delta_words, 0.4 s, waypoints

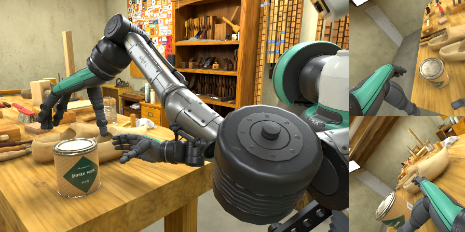R -165 261 667, -94 11 -32, -33 0 95, 96, tips 15 -36 107, 21 129 107, 4 130 109, -13 130 105, -30 122 87. L -204 155 534, -11 99 2, 97 11 -21, 96, tips 15 12 123, 21 -106 124, 4 -106 126, -12 -107 122, -28 -105 102. Camera 355, 0 24 97, 100 0 0

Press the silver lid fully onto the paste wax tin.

R right 25 up 14 away 9 tipaway 0t501500500i500500500m500500500r500502499l499503496 L right 0t500500500i500500500m500500500r500501500l500500500
